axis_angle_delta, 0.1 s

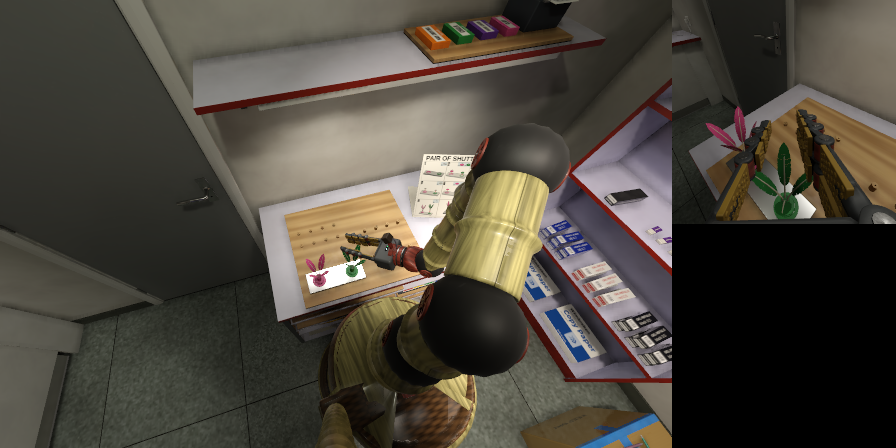R 399 -21 244, 68 60 -42, 66 -75 0, 34. Camera 39 164 1036, 49 -18 -85, -35 -94 0

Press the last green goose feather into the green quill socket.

position: 0.3 -0.6 2.2; rotation: -0.66 0.75 0.05 11.5; gripper: 6.2
